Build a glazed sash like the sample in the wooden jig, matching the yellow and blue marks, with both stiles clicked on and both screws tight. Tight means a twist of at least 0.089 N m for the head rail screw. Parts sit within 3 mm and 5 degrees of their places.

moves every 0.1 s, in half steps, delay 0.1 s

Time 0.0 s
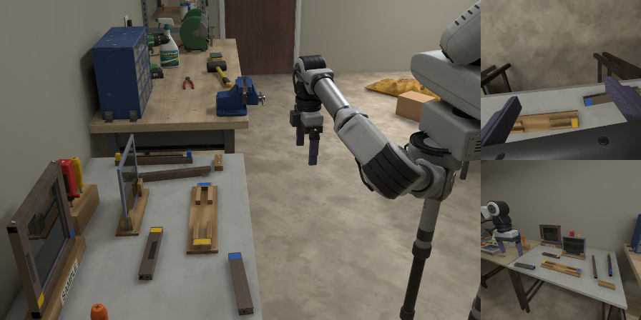C527 R539643535500600499516499401110e570613455

hold
R500496500
R500486500e500486500
R500470500e500470500
R500458500e500458500
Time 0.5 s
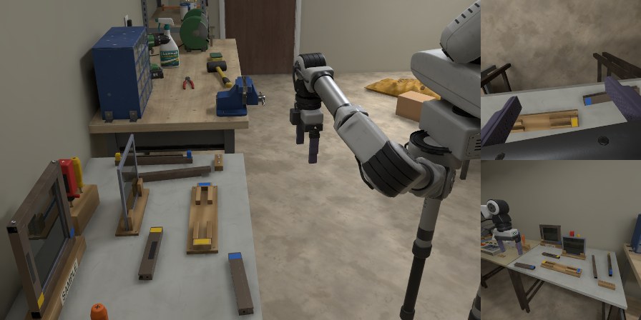C527 R539640535500600499516499401110e570610456

R500450500e501454502
R500450500e501454502
R500456500e500458500
R500460500e500460500
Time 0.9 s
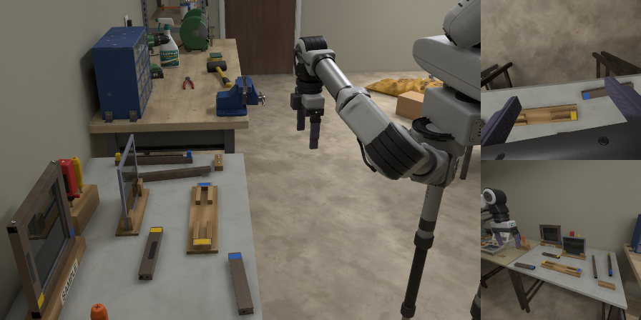C527 R539629535500600500516500401110e570600456

R500460500e500460500
R500460500e500460500
R500460500e500460500
R500462500e500460500
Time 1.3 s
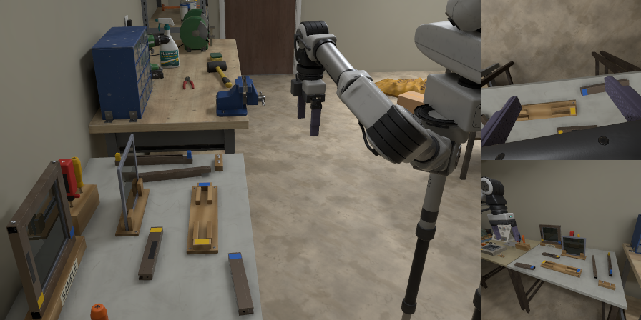C527 R539621535500600499516499401110e570591456

R500462500e500460500
R500462500e500460500
R500468500e499464498
R500480500e499474496
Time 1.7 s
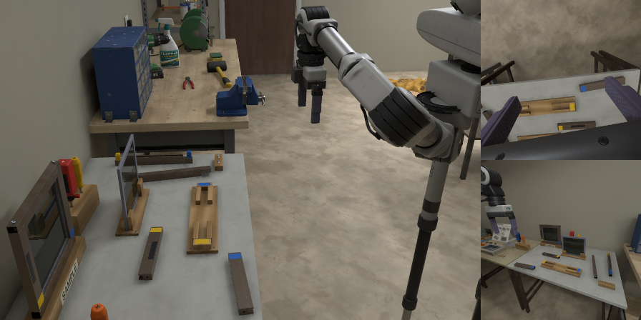C527 R539613535500600499516499401110e570583456

hold
hold
hold
hold
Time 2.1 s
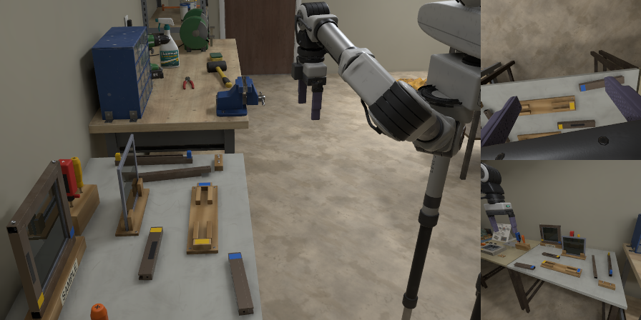C527 R539612535500600499516499401110e570581455

hold
B501499500
B505495499
B512489497
B519482495
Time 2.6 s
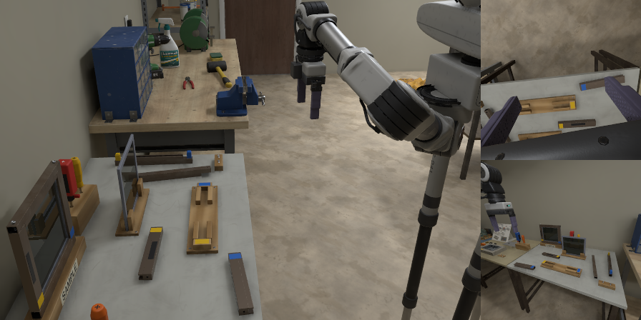C527 R537612537500600500515500401110e567581458

B525477494
B530472492
B535467491
B539463490
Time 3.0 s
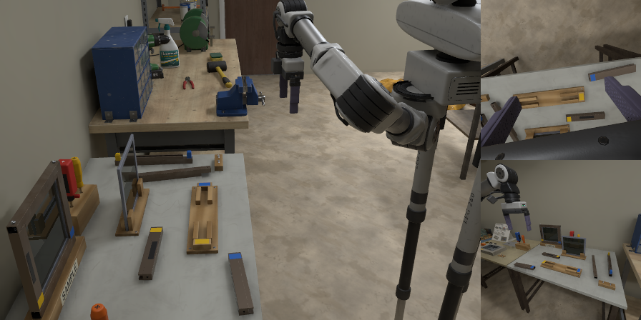C527 R523612550500600500513500401110e551581470

B542461490
B543459489
B544458489
B544458489
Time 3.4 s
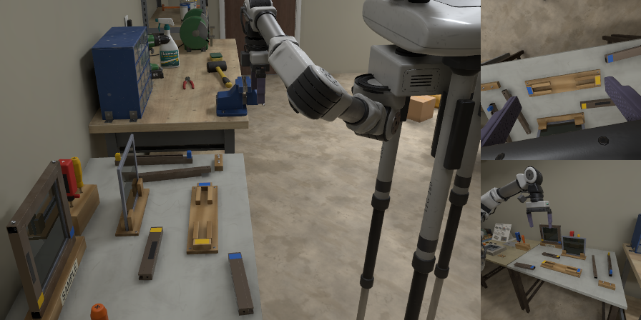C527 R502612570500600500510500400110e528581489

B543459489
B541461490
B538464491
B534468492
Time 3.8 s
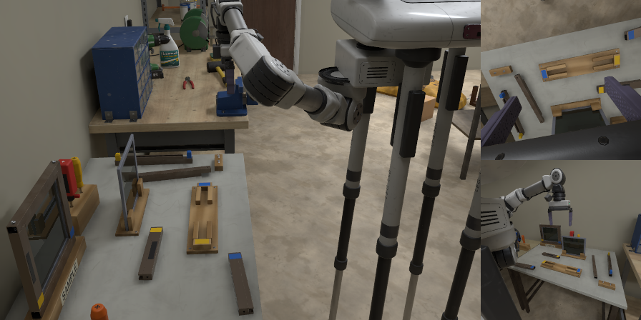C527 R483612590500600499507499400110e507581508

B529473492
B524478494
B518484496
B511489497
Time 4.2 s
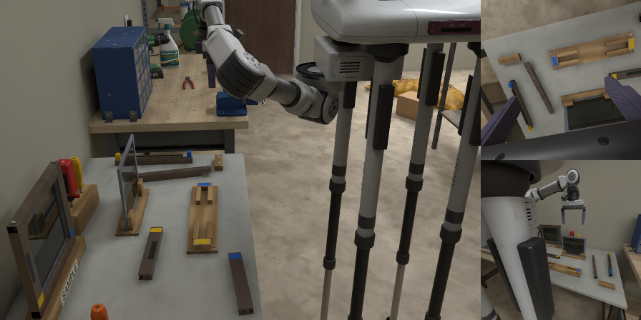C527 R472612602500600499505499400110e494581519

B505495498
hold
hold
hold
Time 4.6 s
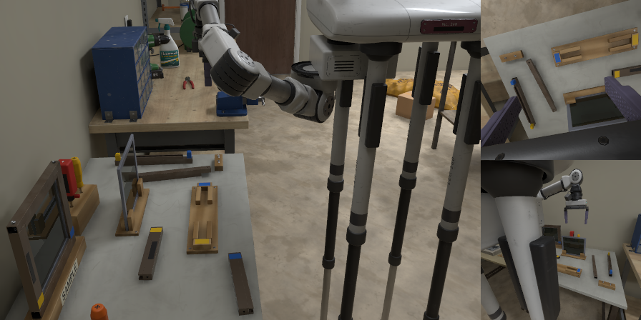C527 R471612603500600499505499400110e493581521

hold
hold
hold
hold
R487516513500500500460
